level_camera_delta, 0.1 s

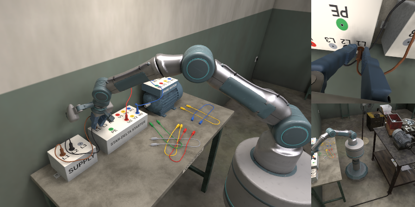R -264 617 805, -30 92 27, -75 -5 -66, 17. Base. Camera 731, 2 52 86, 100 -4 0

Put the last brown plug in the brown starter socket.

R500500500500500500504 B500500500
